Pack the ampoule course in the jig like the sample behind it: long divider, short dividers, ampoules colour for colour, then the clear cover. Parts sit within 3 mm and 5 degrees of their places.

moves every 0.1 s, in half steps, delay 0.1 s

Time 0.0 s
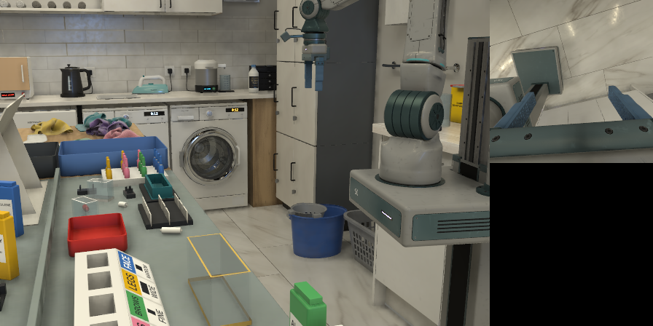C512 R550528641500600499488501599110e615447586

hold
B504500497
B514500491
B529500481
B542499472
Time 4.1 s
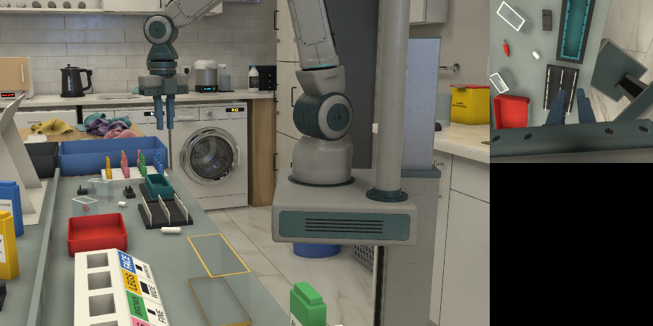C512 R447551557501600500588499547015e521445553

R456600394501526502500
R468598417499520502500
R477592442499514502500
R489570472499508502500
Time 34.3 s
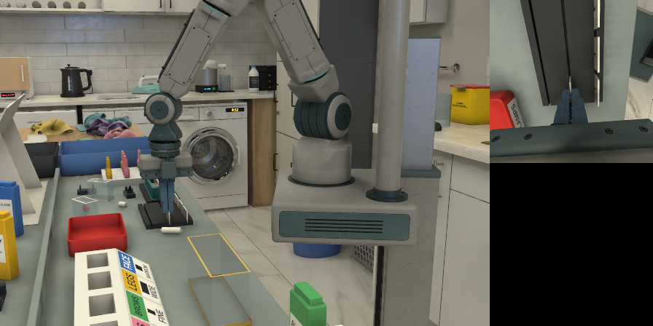C512 R455587528501600499596500528001e507457528

R500434506500496500500
R497424513500490500500
R491444535500472500500
R484474564500452500500
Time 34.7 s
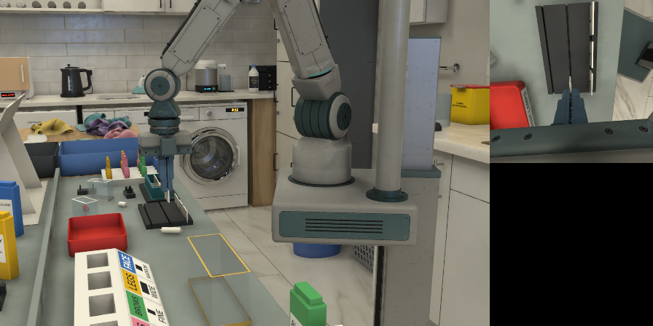C512 R454573531500600499593500538001e515451536

R475494595502428499500
R472498617502410499500
R471500627500402500500
R470500630500400500500
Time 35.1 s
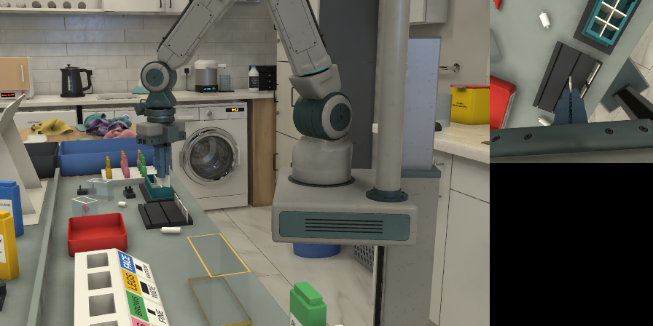C512 R450572550501600499562500578001e511450544

R467500628502400499500
R468500624502402499500
R474504608500416500500
R480510584500436500500
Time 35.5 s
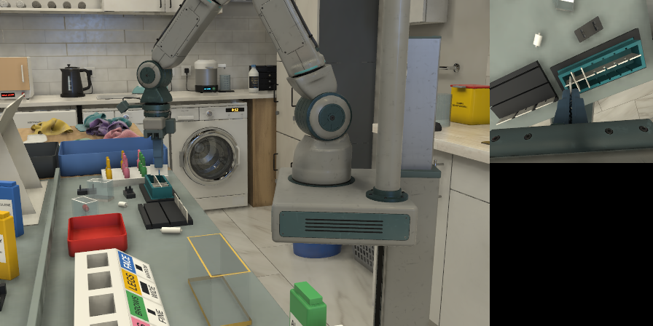C512 R443572577501600499497501600001e504452557

R488520549502460501500
R495528520502480501500
R500524506
R501514502
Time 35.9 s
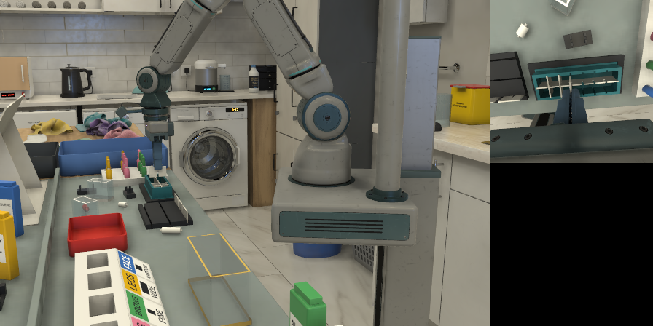C512 R441577586501600499472501596001e497455564

hold
R499502498
hold
hold
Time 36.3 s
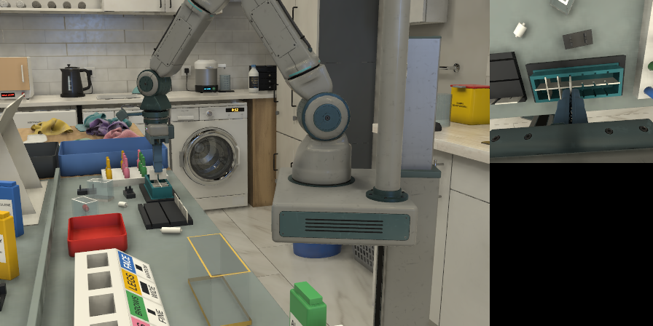C512 R440578586500600500472500596001e497455564

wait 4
R500502500e497502495
R500506500e494504493
R502508499
R502506499
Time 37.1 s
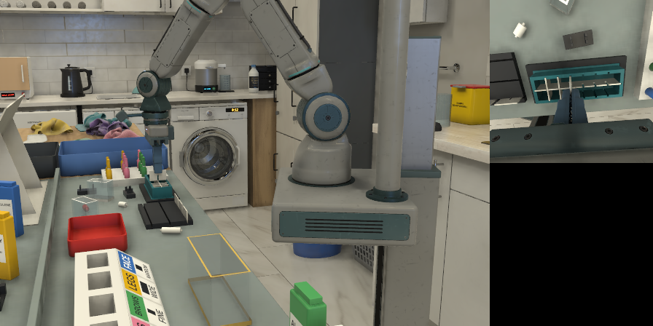C512 R440579586500600500472500596001e496455563

R500506500
R500506500
R499510498
R499512498
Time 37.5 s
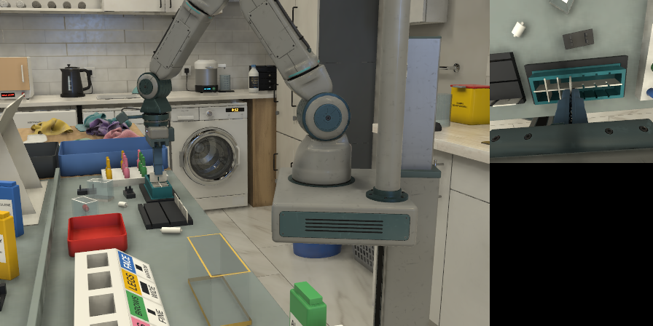C512 R441580586500600500472500596001e495456563

R500512500
R500512500
R500510500
R499510498
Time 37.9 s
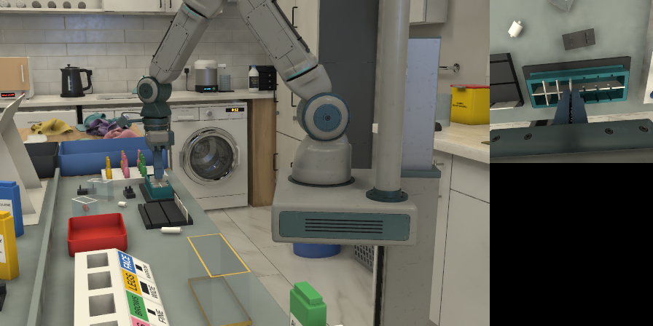C512 R441583586501600500472500596001e494457563

R499510498
hold
R502504499
hold
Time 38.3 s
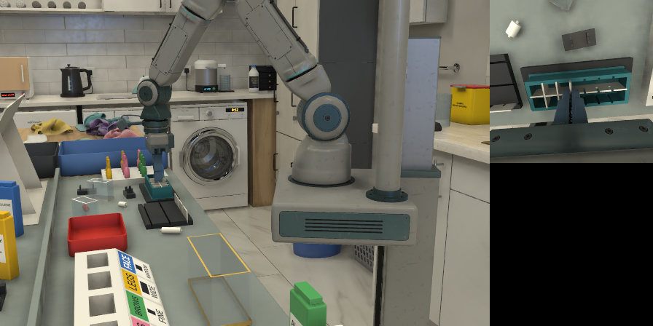C512 R440584586500600500472500596001e493458563

hold
R499500498
hold
R499500498498500499512
hold
R499500498500500500500
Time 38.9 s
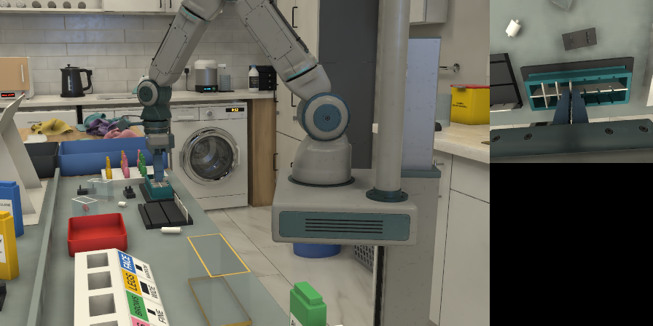C512 R441584585501600499472501596013e492458564

hold
R502490499
R502474499500504500500
R506468490500518500500
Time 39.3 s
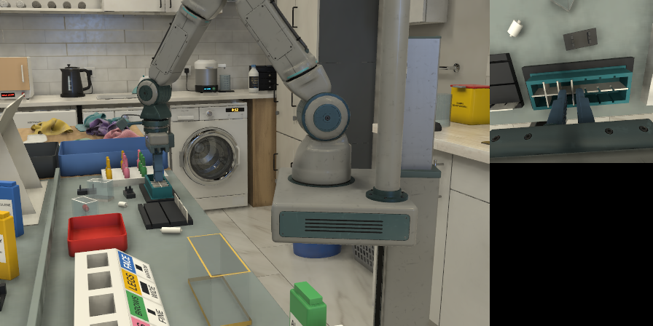C512 R441582585501600499473501596013e494457563

R514472476500538500500
R523484461500560500500
R529492451500578500500
R531498444500588500500
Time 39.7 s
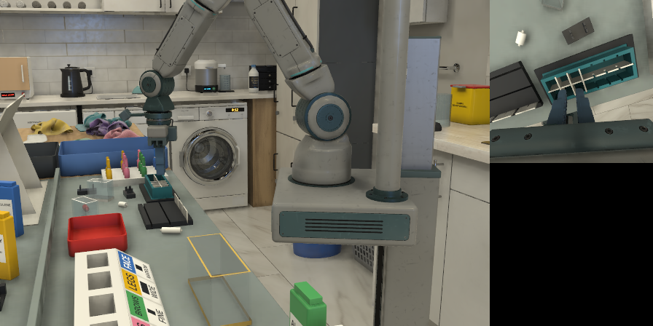C512 R445578578501600499512500599013e500454557

R532500442500592500500
R532502442500592500500
R533502444498592501500
R532506446498588501500e523496455
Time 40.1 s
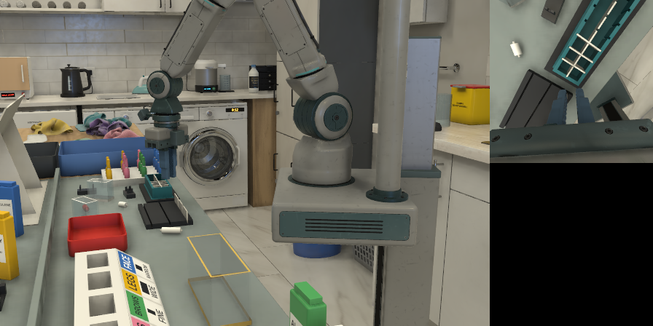C512 R451578567501600500565500576013e504452550

R528514449500580500500
R522524459499562498500
R514528476500540500500
R506524490500520500500
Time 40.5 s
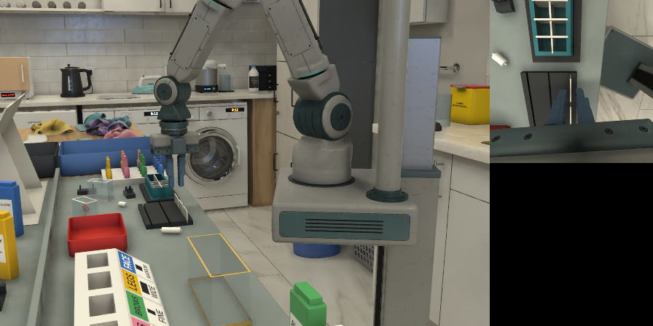C512 R457582558501600499595500531013e506453540

hold
hold
hold
R502500499
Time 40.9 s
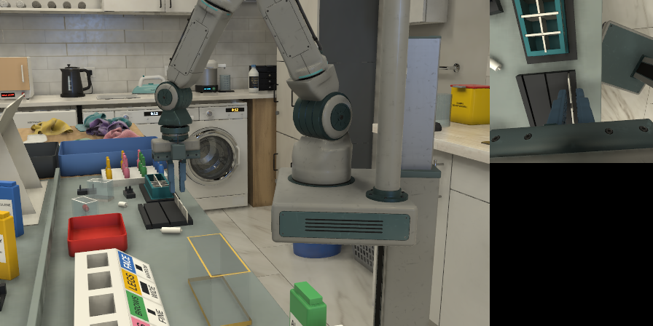C512 R457584557501600499596500528013e505454539

R500502500
R496504501
R496508501
R496512501
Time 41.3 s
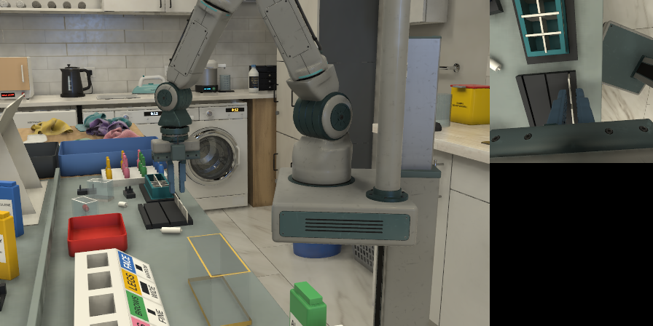C512 R456585557501600499596500529013e504454539

R498514501
R500514500
R500510500
R500506500
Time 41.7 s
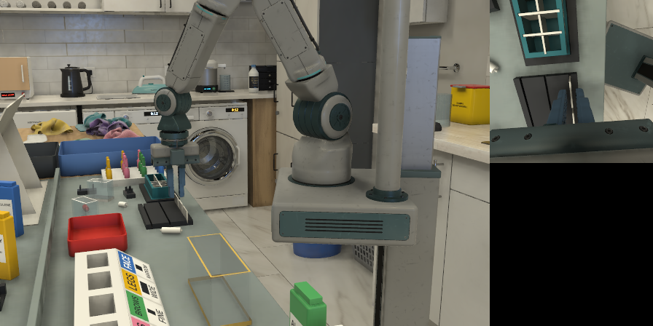C512 R456588557501600499596499529013e502456539

R500504500500500500487
hold
hold
hold
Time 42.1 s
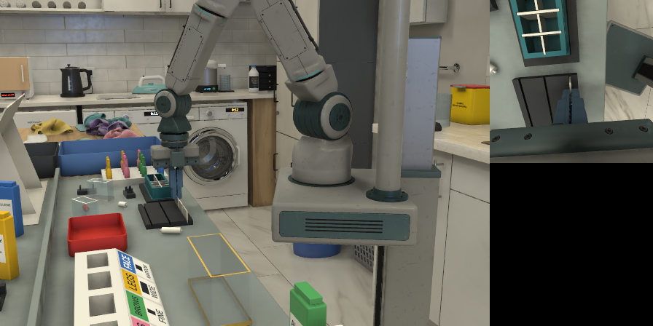C512 R456588557501600499596499529001e501456539

R500490500
R500472500
R501448502
R499430504500496500500
R493436514500482500500
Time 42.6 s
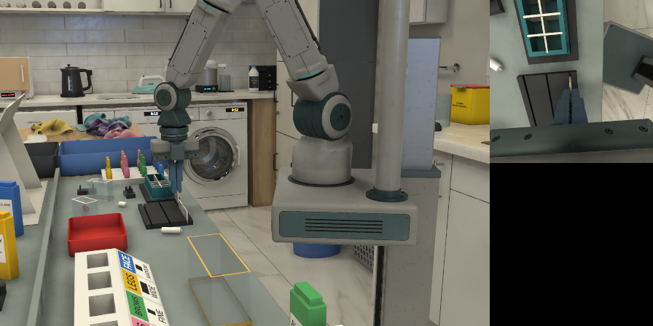C512 R456582557501600499596499529001e506453540

R485464531500460500500
R475488548500436500500
R467498562500418500500
R465500571500408500500
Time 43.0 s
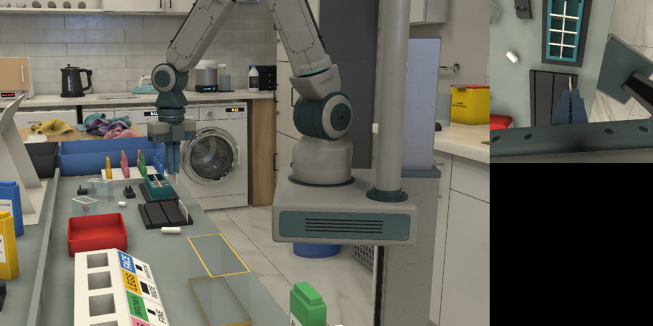C512 R453573563500600499584500554001e510450546

R465500571500406500500
R465500571502404499500
R465500571502404499500
R466500567500410500500
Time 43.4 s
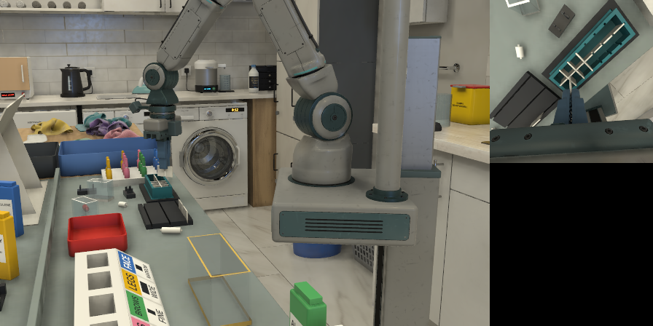C512 R445574580501600499524500597001e501453557

R472502559500422500500
R480510542501444502500e477514524
R489520521501468502500
R496522507
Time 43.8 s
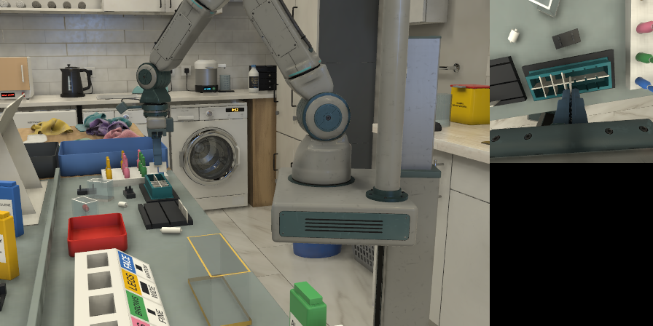C512 R440574590501600499477501597001e497455563

R499514502
R500508500500500500500
hold
hold
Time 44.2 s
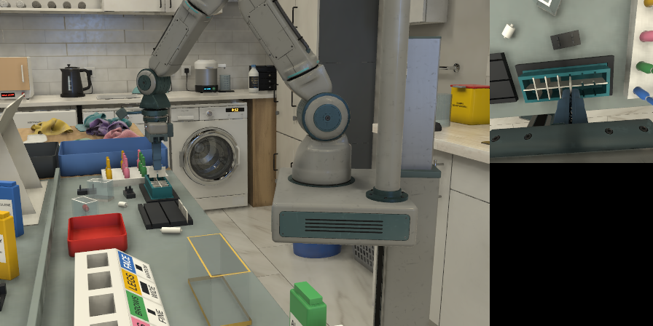C512 R439578591500600499472501596001e495456564

R500500500
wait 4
R500502500
R498504499
R498506499
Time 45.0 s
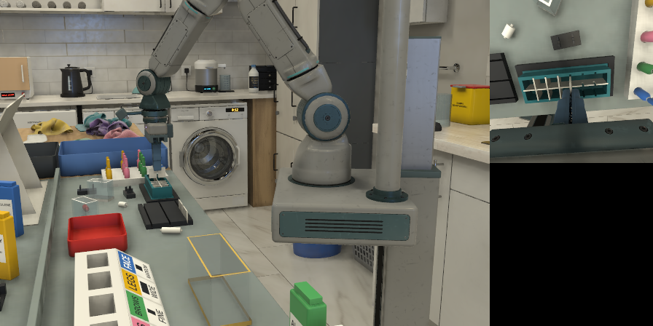C512 R439578591500600499472501596001e495456564

R500506500
R500506500
R500506500
R500508500
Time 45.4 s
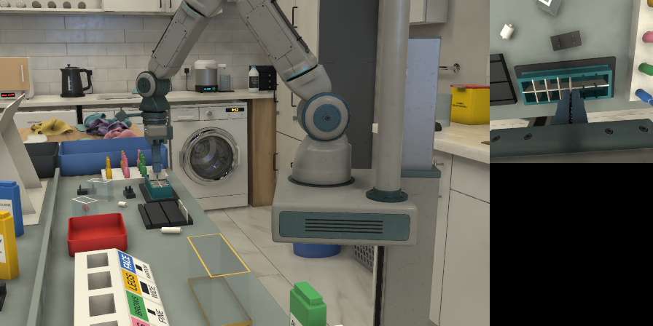C512 R439579591500600499472501596001e494457564

R500510500
R502510499
R499510498
R499510498
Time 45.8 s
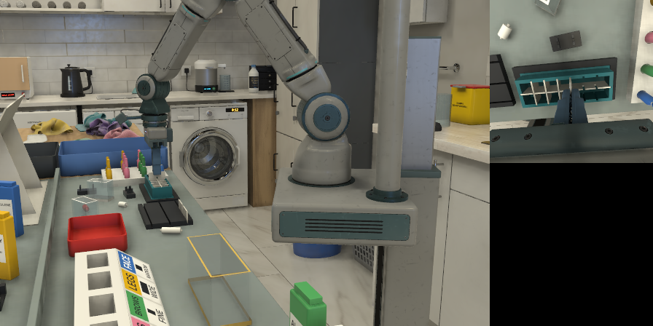C512 R439581591500600499472501596001e492458564

R499510498
R502510499
R502510499
R502508499
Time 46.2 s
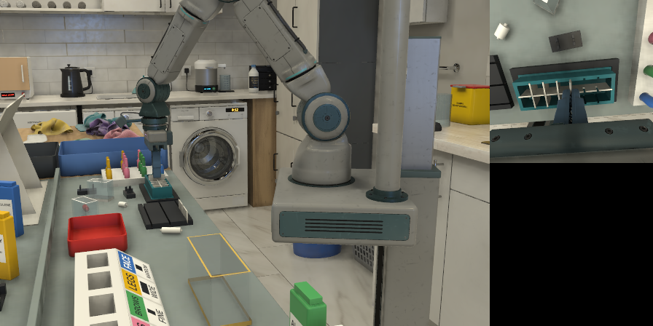C512 R439583591500600500472501596001e491459564

hold
R499502498
hold
hold
R500500500500500500512
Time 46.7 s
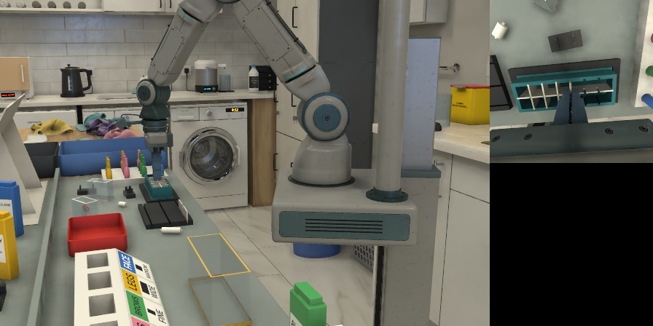C512 R439584591500600499472501596001e491459564

hold
hold
hold
R501490498
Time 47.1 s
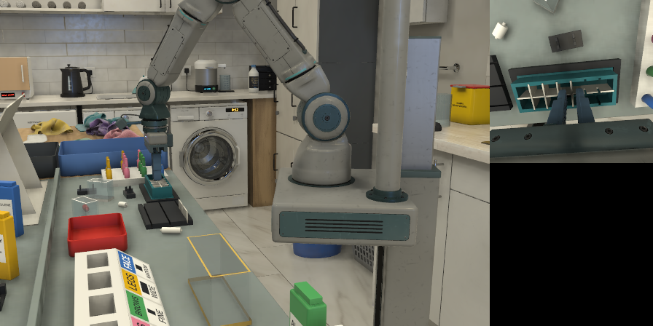C512 R439584590500600500472501596013e491459564

R503472495500504500500
R509462479500520500500
R520462456500544500500
R531476430500566500500
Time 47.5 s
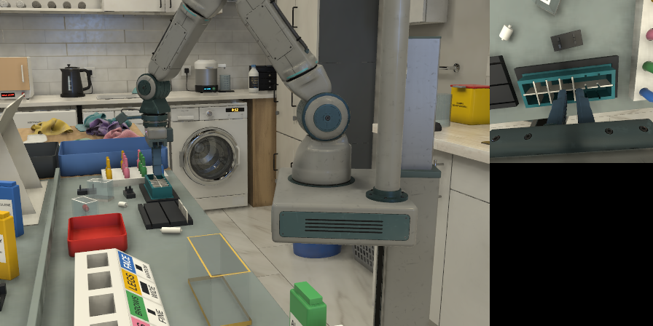C512 R440579588500600499482501598013e497455560

R540488413500582500500
R541498405498590501500
R543500402498594501500
R545500404499596498500
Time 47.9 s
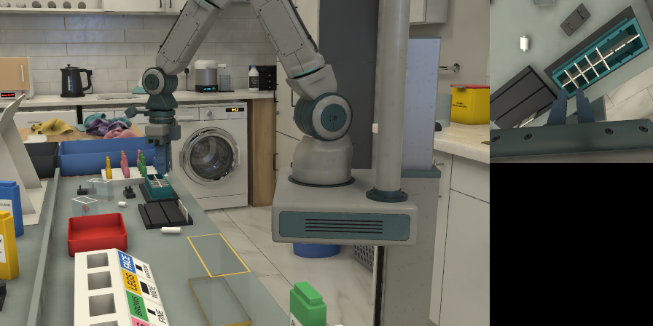C512 R448576569500600499540501592013e506452549

R545500404499596498500e543492441
R540510409500588500500e535498443
R535524421498576501500e519506447
R525532444498556501500e502512458
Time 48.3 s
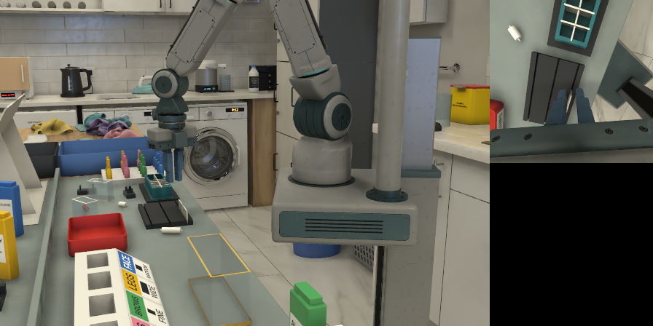C512 R456577552501600500584500554013e512451540

R513534470500532500500e487514472
R505526488e482510486
R501514498e488506495
R500502500498500501500
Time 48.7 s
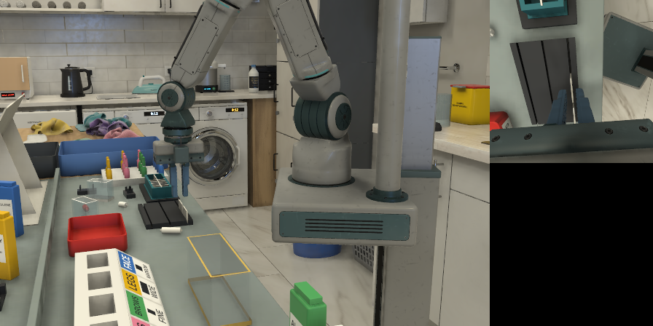C512 R460583544500600500596500529013e510453534

hold
hold
R500500500
R500502500
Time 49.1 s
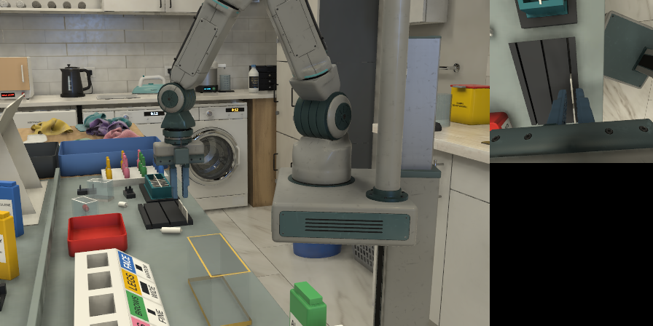C512 R460584544500600499596500528013e510453534

R500508500
R502516501
R502518501
R500514500
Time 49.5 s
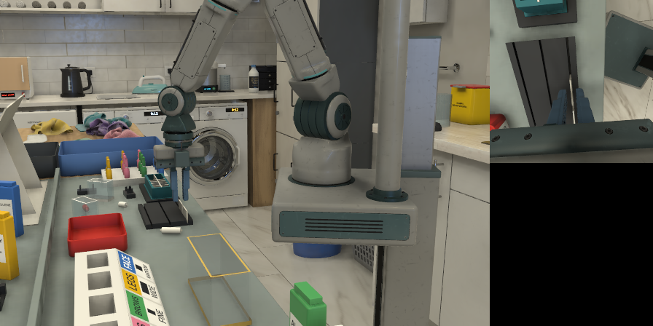C512 R460586544500600499596500529013e509454534

R500510500
R500506500500500500487
hold
hold
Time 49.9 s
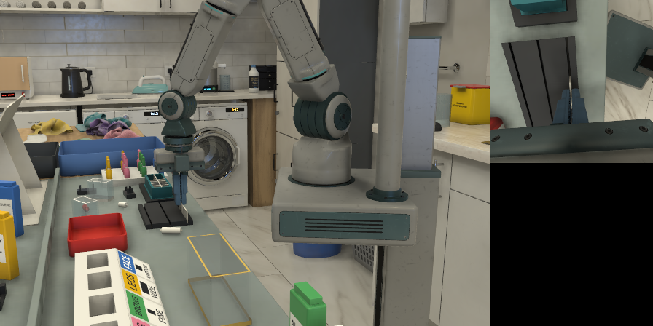C512 R460588544500600499596500529001e507455533

hold
R500496500
R500480500
R500460500
R501436502500498500500
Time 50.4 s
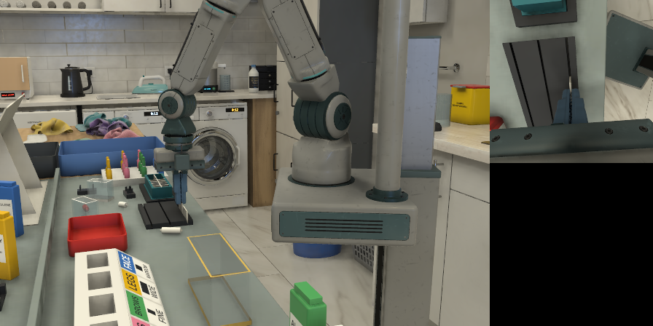C512 R460585544500600499596500529001e510453534

R496424509500492500500
R488444532500474500500
R475474556502454499500
R462492584501428498500
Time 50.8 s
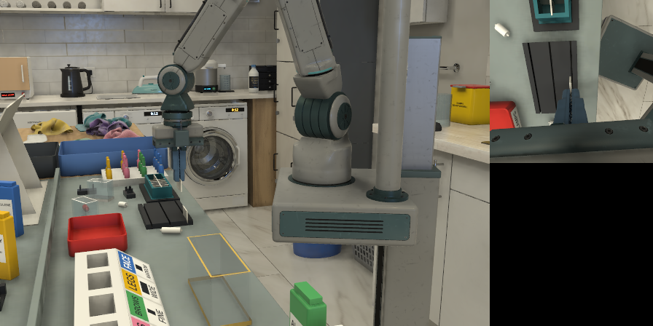C512 R459573547500600499593500537001e518449540

R453498605500410500500
R450500616500400500500
R448500619502396499500
R450500616502396499500
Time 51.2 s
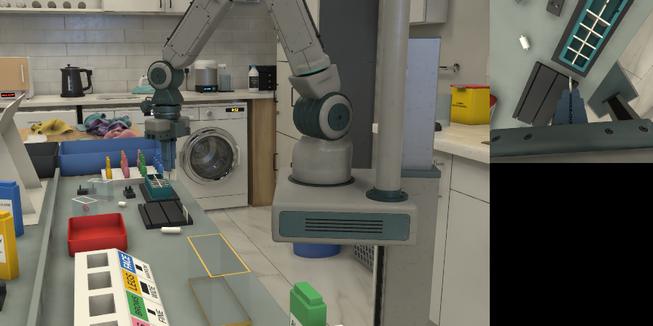C512 R450572567501600499556501583001e509450549

R453500613500402500500e448522555
R459506597500416500500
R467512573500436500500
R482520542501462502500
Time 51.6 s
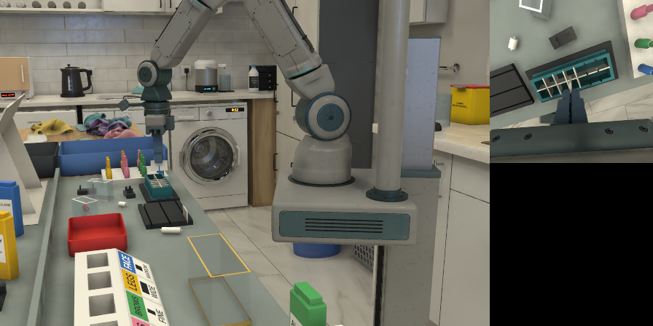C512 R439573592501600499484501599001e496456563

R492526519501482502500
R499522504
R498514501
hold
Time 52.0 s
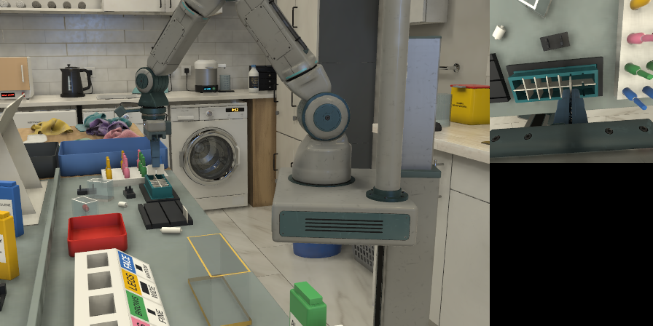C512 R437578596501600499472501596001e492458565

R500502500
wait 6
R500502500
R500504500
R500506500
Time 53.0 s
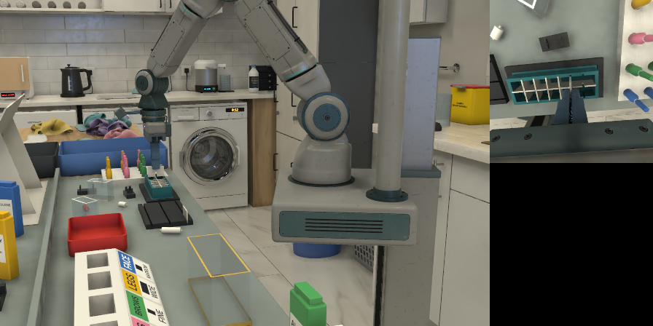C512 R437579596500600499472501596001e492458565

R500506500
R500506500
R500508500
R500510500
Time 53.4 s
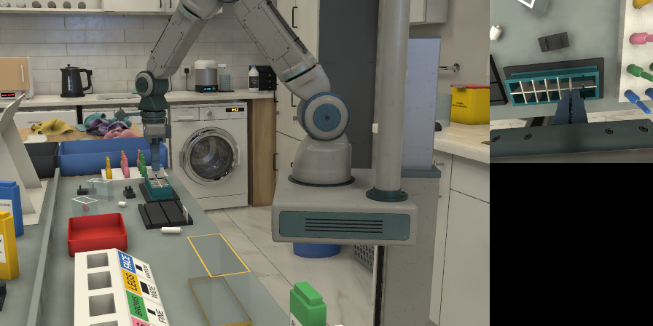C512 R437580596500600499472501596001e491458565

R499510498
R499510498
R500510500
R500512500
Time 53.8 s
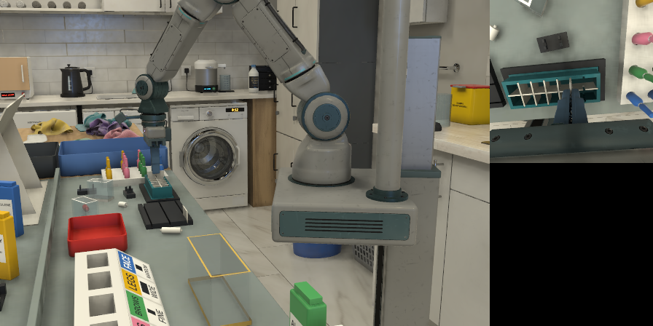C512 R437582596500600499472501596001e490459565

R500510500
R500510500
hold
hold
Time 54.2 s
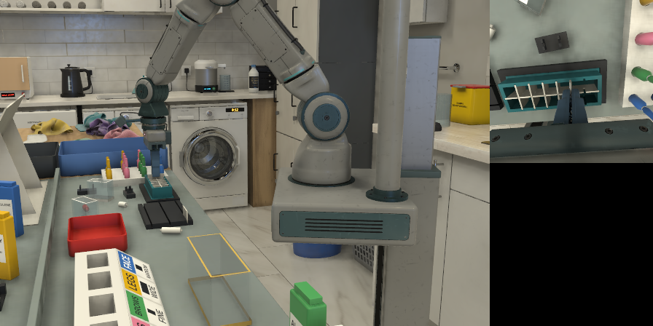C512 R437584596500600499472501596001e489460566

hold
R502500499500500500512
hold
hold
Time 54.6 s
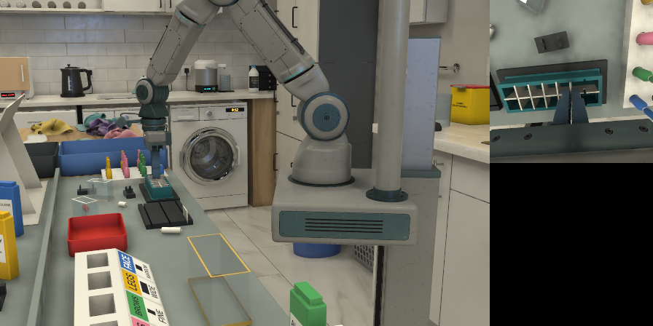C512 R437584596500600499472501596013e489460566

hold
R500498500
R501482496500502500500
R503464489500506500500
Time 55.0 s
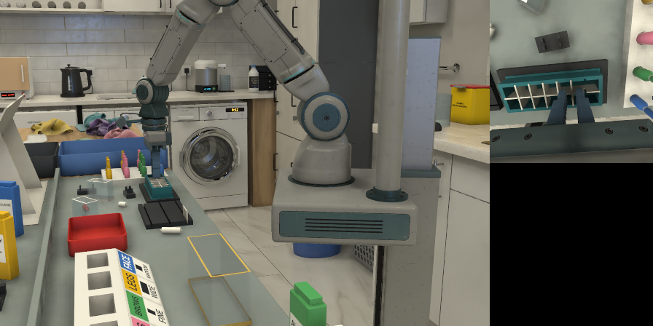C512 R437583595500600499473501596013e490460565

R513460470500520500500
R523470445500538500500
R536484414500558500500
R545494393500574500500
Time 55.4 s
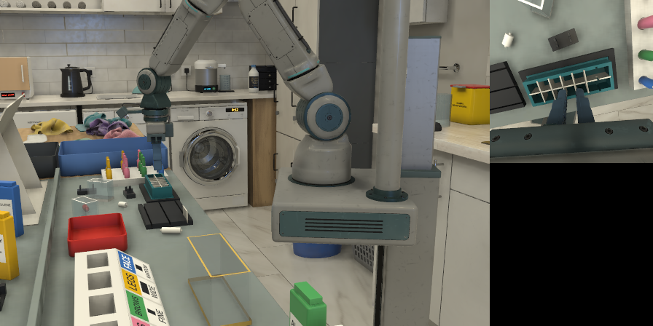C512 R441577587500600499492501600013e495456561

R548500384500582500500
R548500382500582500500
R547500380498584501500e552488437
R549500380498584499500
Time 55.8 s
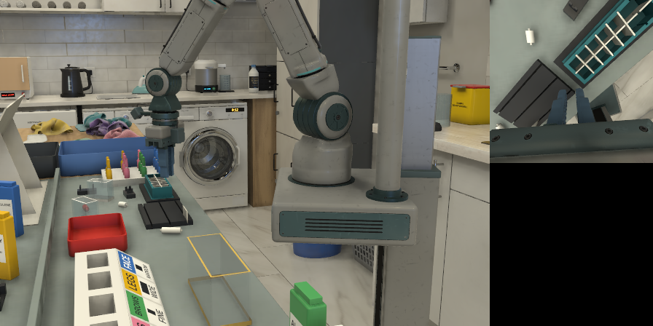C512 R452576560500600500555500584013e508451545

R550500382498582499500
R547502387500578500500
R539514405500568500500
R528526427498552501500
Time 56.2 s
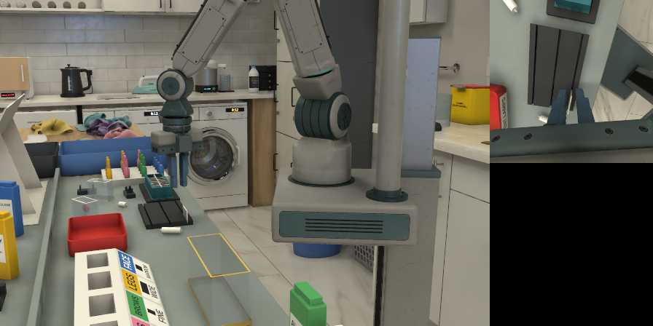C512 R462577537500600500591500542013e518451533

R516534459498532499500
R508534482
R503522495500504500500
hold
